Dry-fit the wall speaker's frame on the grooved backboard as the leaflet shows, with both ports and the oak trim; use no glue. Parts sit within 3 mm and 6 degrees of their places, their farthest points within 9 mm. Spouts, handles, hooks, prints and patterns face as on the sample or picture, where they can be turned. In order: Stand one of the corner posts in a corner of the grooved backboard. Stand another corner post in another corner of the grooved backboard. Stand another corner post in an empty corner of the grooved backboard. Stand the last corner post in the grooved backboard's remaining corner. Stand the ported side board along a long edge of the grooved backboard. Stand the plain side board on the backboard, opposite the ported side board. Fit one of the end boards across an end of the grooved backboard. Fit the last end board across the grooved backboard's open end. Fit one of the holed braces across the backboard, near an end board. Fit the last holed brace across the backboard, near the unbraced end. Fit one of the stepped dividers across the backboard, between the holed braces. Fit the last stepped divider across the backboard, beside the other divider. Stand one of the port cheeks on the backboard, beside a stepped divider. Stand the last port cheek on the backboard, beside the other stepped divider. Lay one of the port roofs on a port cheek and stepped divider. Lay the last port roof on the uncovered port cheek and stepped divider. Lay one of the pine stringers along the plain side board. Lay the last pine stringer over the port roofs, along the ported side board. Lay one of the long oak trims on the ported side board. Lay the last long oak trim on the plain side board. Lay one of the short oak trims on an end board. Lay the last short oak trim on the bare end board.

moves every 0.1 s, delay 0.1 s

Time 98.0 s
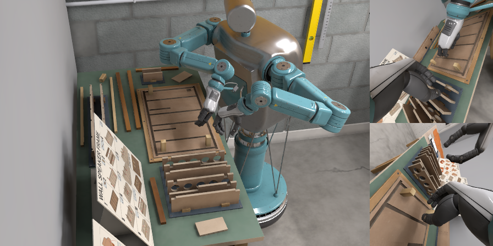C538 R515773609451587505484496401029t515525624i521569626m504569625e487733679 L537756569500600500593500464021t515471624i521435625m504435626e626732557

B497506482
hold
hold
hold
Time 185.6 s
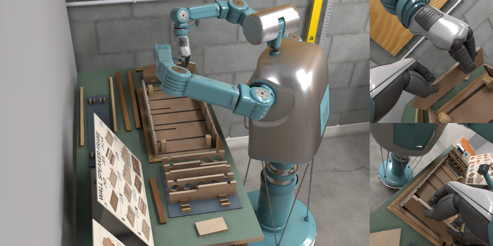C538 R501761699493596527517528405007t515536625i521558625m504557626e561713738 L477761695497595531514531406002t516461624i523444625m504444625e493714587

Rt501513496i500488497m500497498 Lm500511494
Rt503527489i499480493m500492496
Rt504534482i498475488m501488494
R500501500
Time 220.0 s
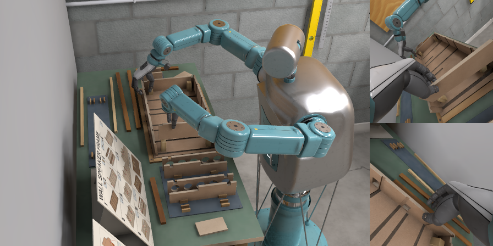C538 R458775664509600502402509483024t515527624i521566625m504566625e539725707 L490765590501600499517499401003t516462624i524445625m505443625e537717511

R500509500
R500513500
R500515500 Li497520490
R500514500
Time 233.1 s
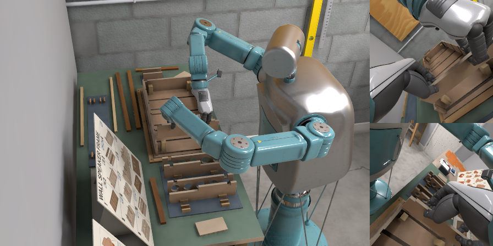C538 R520762589497599516515516402003t515534624i521551625m503552625e520711679 L489762584497598522517522404003t516462624i521445625m506444625e539723500

hold
R500500499m502487493 L500500499
hold
R500500500 L500501500500500500500
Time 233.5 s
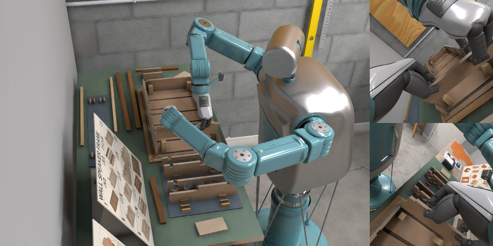C538 R520762587495597525513525404003t515534624i521551625m504552625e518707669 L489762582496595530515531406002t516462624i521445625m506444625e541730494

hold
hold
hold
hold
R500503500 L500503500
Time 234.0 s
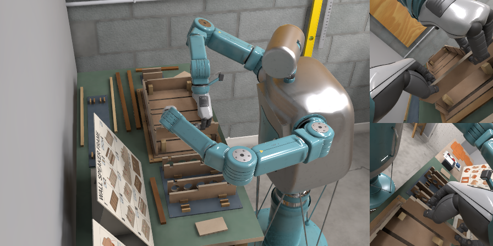C538 R520762587495597525513525404003t515534624i521551625m504552625e518707669 L489762582496595531515531406002t516462624i521445625m506444625e541730494

R501507501500500501500 L501506500500500501500
R501508501 L501507500
R500506500 L501505500
R500503500 L500503500
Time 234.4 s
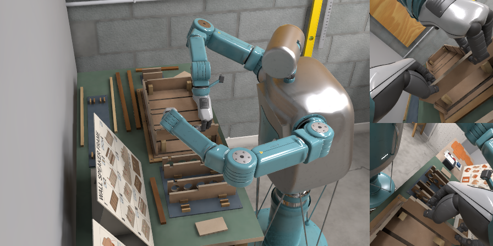C538 R520765587494597525513525404003t515534624i521551625m504552625e518708669 L489764582495595531515531406002t516462624i521445625m506444625e542731494

R500502500 L500502500
R502501500 L502502500500500499500
R503500500501500499500 L503502501
R502500500501500498500 L502502501500500498500
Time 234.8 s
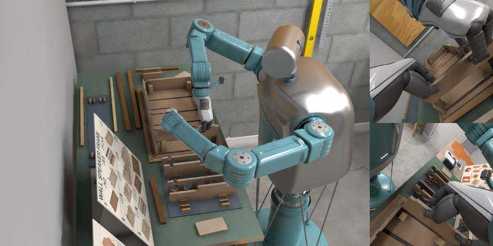C538 R520766587495597525513526404003t515534624i521551625m504552625e517708669 L489765582495595531515531406002t516462624i521445625m506444625e542732493

R500501500500500498500 L500503500500500498500
R499501498500500498500 L500503498
R499500497499500499500 L500501496500500499500
R500499500495500499500 L500500500495500498500e497488506
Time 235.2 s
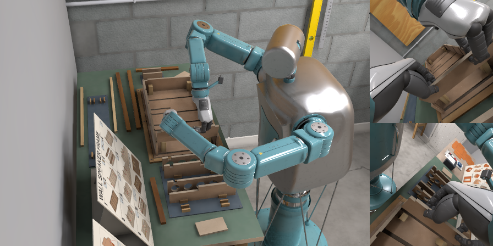C538 R520766586497597525514525404003t515534624i521551625m504552625e517709668 L489766582497595531516531406003t516462624i521445625m506444624e542732494

R499499506489500498500 L499500506489500498500
R498500511486500498500 L498500511486500498500i498522489
R498501512486500498500 L498502511486500498500
R499504510488500498500 L499504510487500498500
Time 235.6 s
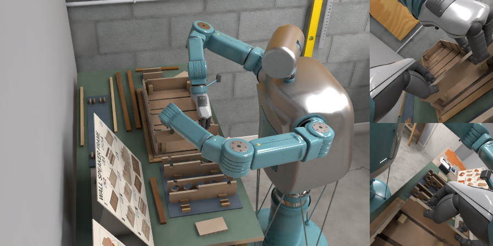C538 R520766588499599510514510402003t515534624i521551625m504552625e518713676 L489766584500599517517517403003t516462624i521445625m506444624e539726499

R499505510490500498500 L500505509489500498500
R500504507494500498500 L500504506493500498500
R500503503498500499500
hold
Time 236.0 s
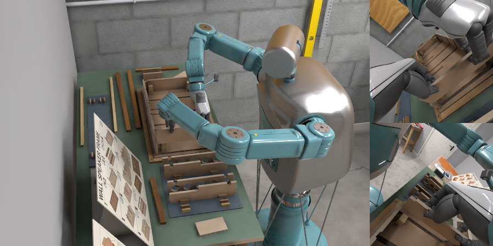C538 R519767591502600498514498401003t515534624i521551625m504552625e522720686 L488768586503600504517503401002t516462624i521445625m506444624e537721508

hold
hold
R500507500500500500500 L500507500
R500514499499500500500m501486492e500502501 L500514499499500500500
R500520500e499507499 L500520500
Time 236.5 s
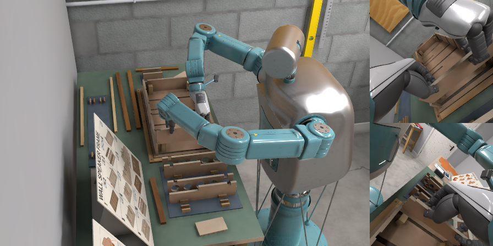C538 R519769591501600498514497401003t515534624i521551625m504552625e522721686 L488769586502600504517503401002t516462624i521445625m506444624e536723508

R499521500e499507501 L500522500
R500523500e498510500 L500524500
R500523500m498488493e498510500 L500524499
R500519500 L499519499
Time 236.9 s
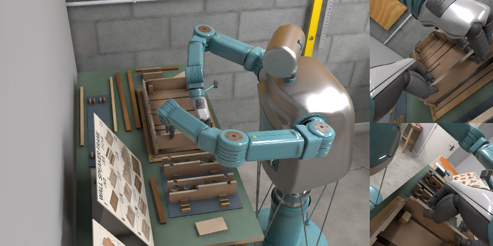C538 R519776591502600497514497401003t515534624i521551625m506552625e521724686 L488777586503600503517503401002t516462624i521445625m506444624e536726508

R500515500m500487492 L499515499
R500512500m504486492 L500513499
R500509500 L500510500
R501508500 L501509500
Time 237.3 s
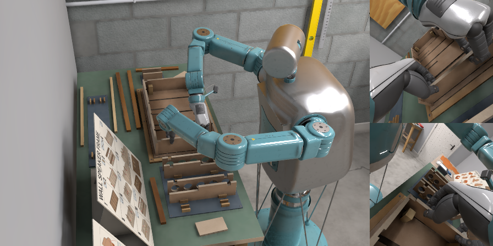C538 R519781591502600497514497401003t515534624i521551625m504552625e521726686 L488782586502600503517503401002t516462624i521445625m506444624e536729508

R501507500 L501507500
R500508500 L500508499
R500507500 L500507499
hold
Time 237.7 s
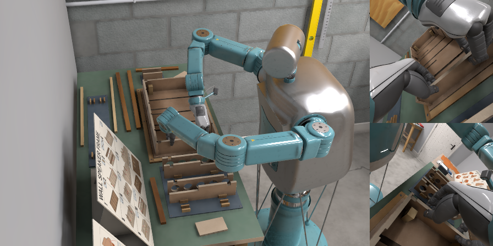C538 R519783591502600497514497401003t515534624i521551625m502552625e520727686 L488783586502600503517503401002t516462624i521445625m506444624e536729508

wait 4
R500502500 L500503500
R500500500t502525491i498484493m502489494 L500501500500500500500t503476490i499517492m499510495
Rt501509498i499494498m501496498 L500500500t501492498i500506498m499503499
Rt500499500i500501500m501500500 Lt500501500i500499500m500499500
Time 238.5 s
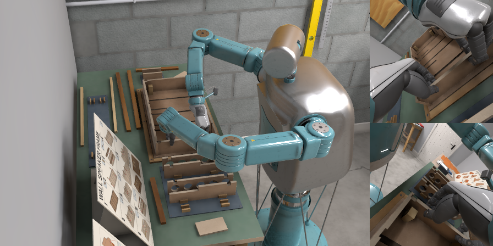C538 R520782591502600497514497401003t514533624i522551625m502552625e520727686 L488783586502600503517503401003t516463624i522445625m505444624e536729508

Rm500501500 Li499499500m501499500
Rt500499499i500502499m500502499 Lt500501500i499498500m501498500
Rt500498499i500502499m500502499 Lt500502500i500498500m501498500
Rt500495500i500508500m500507500 Lt500505500i500495500m500495500
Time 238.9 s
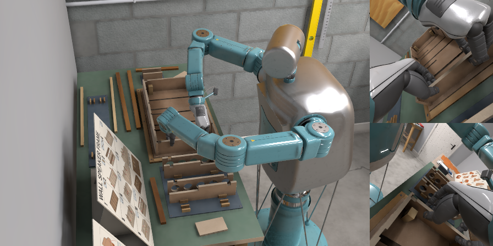C538 R520782591502600497514497401007t514531624i522553625m502554625e520727686 L489783586502600503517503401007t515465624i521442625m506442625e536729508

Ri500509501m501509501 Lt500505500i500495500m499495500
Rt501499501 Lt500503500
Rt501502501 Lm499499500
Rt501503500m501501500
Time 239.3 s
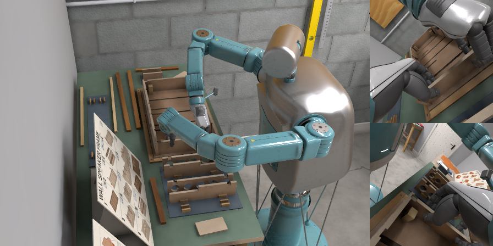C538 R520783591502600497514497401020t515527624i521562625m503563625e521727686 L488783586502600503517503401017t515469624i521437625m505437625e536729508

Ri500501500
Lm499500500
Rt500501500
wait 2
R500491500 L500492500
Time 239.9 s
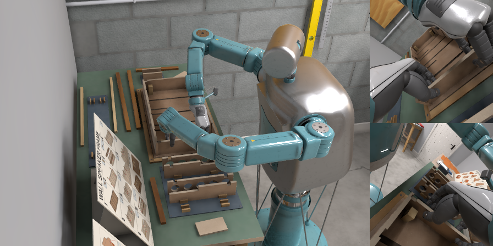C538 R520782591502600497514497401018t515530624i521563625m504563625e521727686 L488783586502600503517503401018t515470624i521437625m504437625e536729508

R501482497t500499500i500501500m500501500 L500483499e501487500
R505478484501499501500 L502471493
R509481468e487480469 L505466485t500501500i500499500m500499500
R512487456502498501500 L509473470499500501500
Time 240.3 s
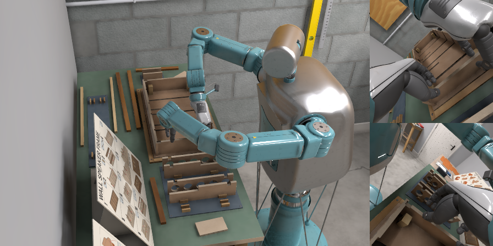C538 R521775584501600498515498401020t515529624i522564625m504564625e518721680 L489773584502600503517503401018t515470624i521437625m504437625e537723505

R512494454502498501500 L512486459498500501500
R509505466 L512502457498499501500e518497464
R505513482500499500500 L511514463498499501500e516502470
R502511495 L507520479e509508482
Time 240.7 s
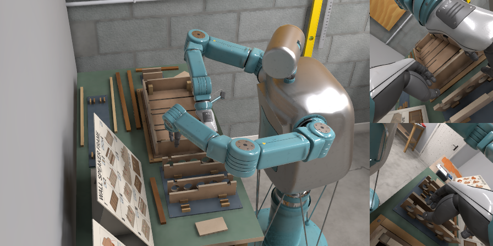C538 R525776570500600500517500402020t515529624i522564625m504564625e513719665 L494772567500600501518501402019t515471624i521436625m504436625e544721491

L503520492e503508493
R500501501 L500513498e500505499
Le499501501
hold
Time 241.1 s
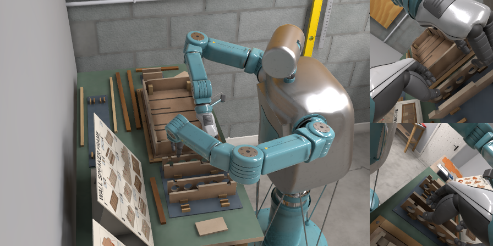C538 R525777570500600500518500402020t515529624i522564625m504564625e513719665 L495777565500600500518500402019t515471624i521436625m504436625e545724489

hold
hold
hold
R499507500 L500507500
R499515499 L500515500
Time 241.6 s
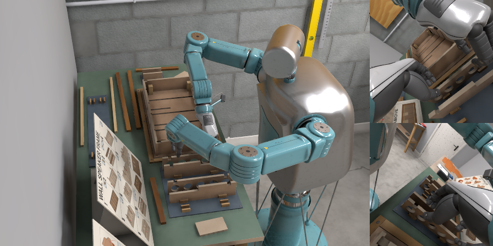C538 R525777570500600500518500402020t515529624i522564625m504564625e513719665 L495777565500600500518500402019t515471624i521436625m504436625e545723489

R500519499 L500519500
R500517500 L500517500
R500511501 L500511500
hold
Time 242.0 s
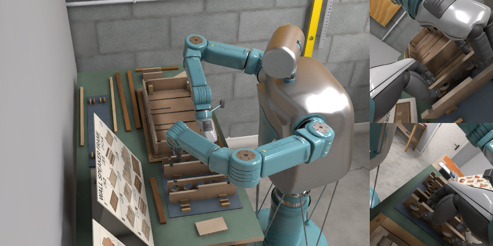C538 R525784570500600500518500402020t515529624i522564625m504564625e512723664 L495784565500600500518500402019t515471624i521436625m504436625e545727489

R500500500
Rt500503500i500498500m500497500 Lt500498500i500503500m500502500
Rt500505500i500495500m500495500 Lt500496500i500505500m500504500
Rm500495500 Lt500496500i500505500
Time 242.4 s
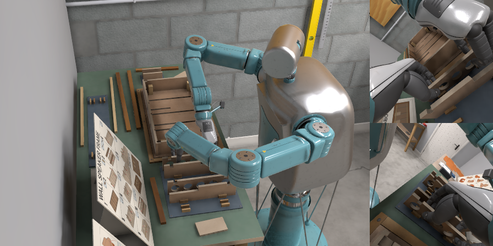C538 R525784570500600500518500402015t515532624i522562625m504562625e512724664 L495785565500600500518500402016t515469624i521438625m504438625e545728489

Rt500504500i500495500m500495500 Lt500496500i500505500m500504500
Rt500504500i500495500m500495500 Lt500496500i500505500m500504500
Rt500504500i500495500m500495500 Li500506500m500504500
Rt500499500i500494500m501500500 Lt500496500i500501499m500504500
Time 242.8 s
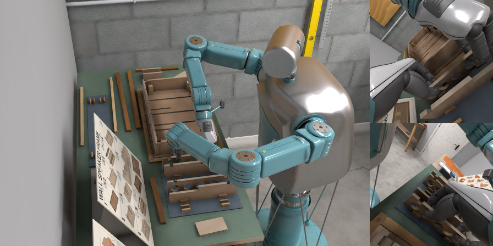C538 R525784570500600500518500402006t515535625i522557626m504557626e512724664 L495785565500600500518500402007t515465624i521443626m504443625e545728489

Rt500507497i499496498m500497498 Lt500501500i500500499m500505500
Rt502521492i498488494m500493496 Lt500493498i500507498m500501499
Rt504532485i498481490m500489495 L500500500t502480492i499516494m501505496
Rt505534483i499478489m501488494 Lt504468485i498523490m501509494
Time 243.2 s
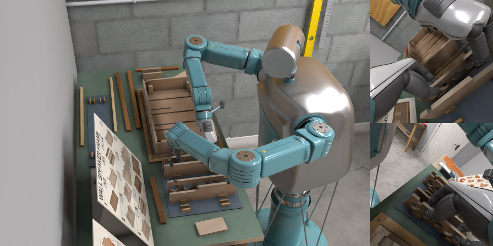C538 R525784570500600500518500402003t515537624i521555625m503556625e512724664 L495784565500600500518500402004t515464624i521445625m504444625e545728489

Lt504466483i498524488m501510495
hold
Rt505532484
Ri500478489 Lm500510495
hold
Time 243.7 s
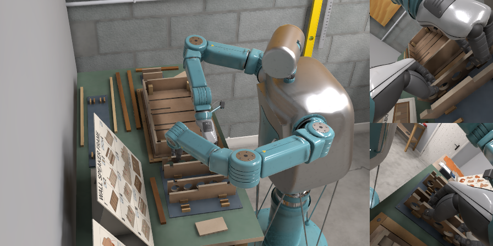C538 R525784570500600500518500402003t515538624i520555625m504556625e512724664 L495784565500600500518500402003t515463624i521445625m505445624e545728489

hold
R500492500 L500492500
R500482500e502488501 L500482501
R500469502e504482503 L500469503
R499461506501500500500e506479506 L499461506501500500500
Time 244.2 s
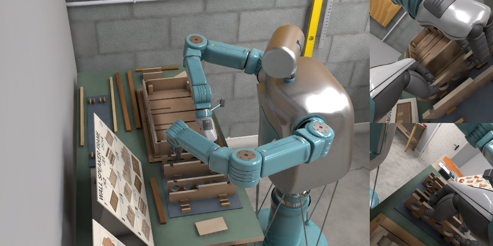C538 R525780570500600500518500402003t515538624i520555625m504556625e513720665 L495780565500600500518500402003t515463624i521446625m505445624e545725489

R496458515504500500500 L496458515504500500500
R494462525506500501500 L494462525506501501500
R492473535508500501500 L492474536508501501500e490493521
R490483542510500500500 L490484542509500501500
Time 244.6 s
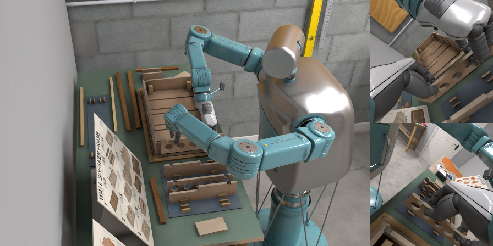C538 R523764578499600505518506402003t515538624i520555625m504556625e517712672 L493764573499600507517507402003t515463624i521446625m505445624e542720495

R489490545511500500500 L489492545510500501500
R489495546511500501500 L489496545510500501500
R489497544510500501500e513498525 L490498544510500501500
R491499540510500501500e512497520 L491500540509500501500e490510526
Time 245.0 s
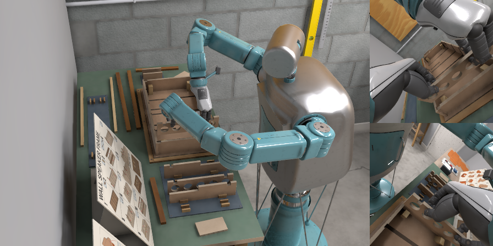C538 R519760597498598520517520403003t515538624i520555625m504556625e522712683 L488760592498598520517520404003t515463624i521445625m505445624e537724507

R494507526e507501513 L494508526506500501500
R497513512504500500500 L497513512503500501500
R499511503 L499512503
hold
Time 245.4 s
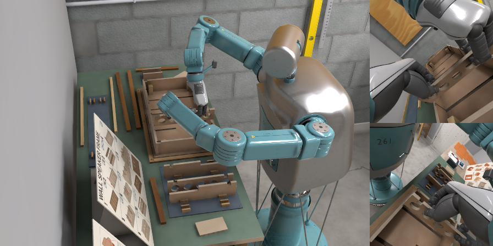C538 R517763607498596527517527405003t515538624i520555625m504556625e524713686 L486763602498596528517528405003t515463624i521445625m504445624e535727511

hold
hold
hold
R500504500 L500504500
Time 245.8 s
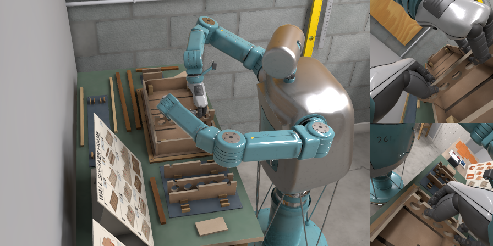C538 R517763607498596528517527405003t515538624i520555625m504556625e524713686 L486764602497596528517528405003t515463624i521445625m505445624e535728511

R500507500499500500500 L501507500499500500500t505467483
R500508500 L500508500
R500505500 L500506500
R500503500 L500504500
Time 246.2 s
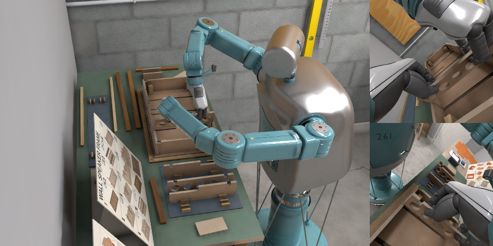C538 R517766607498596527517526405003t515538624i520555625m504556625e523714687 L486767602498596527517527405003t515463624i521445625m504445624e535728511

R500502500
R498502500 L498501500
R497502500500500501500 L497501500
R497503500500500502500t503532484 L498501499499500502500
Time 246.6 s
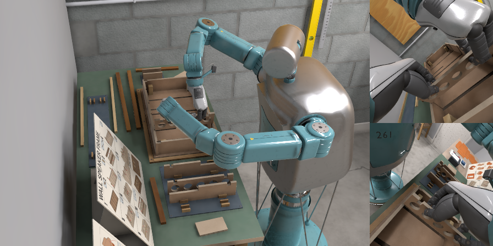C538 R517767607498596526517526405003t515537624i520555625m504556625e523715687 L486767602498596527517527405003t515463624i521445625m505445624e535729512

R499504500500500502500 L499501499499500503500
R502502498 L502501498
R502501497499500501500 L502500497499500500500
R501501500494500500500 L501500501494500499500
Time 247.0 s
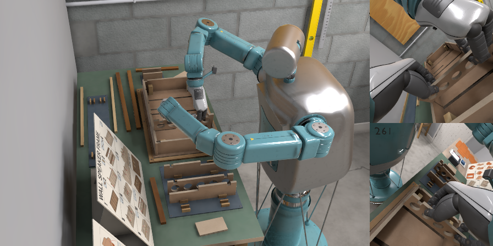C538 R516767607496596526517527405003t515538624i520555625m504556625e523715687 L486768601495596526516527405003t515463624i521445625m505445624e535729511

R499501506489500498500 L500500506489500498500
R499501510486500497500 L500501510486500498500
R499502511487500497500 L499503510486500498500
R499504510488500498500 L499505510487500498500
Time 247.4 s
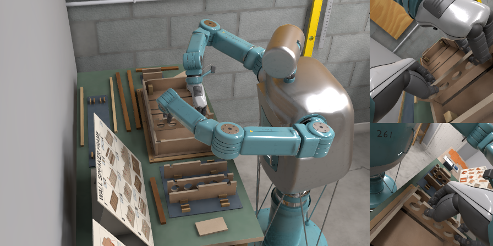C538 R516768608498599511517512402003t515538623i520555625m504556625e527719693 L485768603497599512517512402003t515463624i521446625m505445624e534724517

R499506509489500498500 L500506509489500498500
R499506506 L500505506493500498500
R500504503498500499500 L501504502497500499500
L501504500
